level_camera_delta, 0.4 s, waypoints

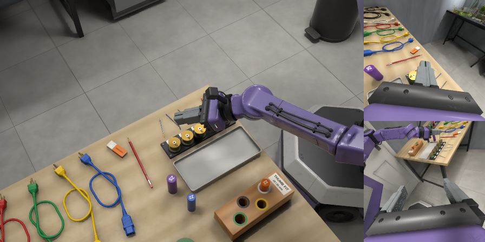R 246 852 1058, -17 50 -85, -92 23 31, 94. L -30 944 639, -89 44 10, 12 3 99, 2. Camera 1061, -2 83 56, 100 3 0

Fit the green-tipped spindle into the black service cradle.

R500500500 L493515475507496527498
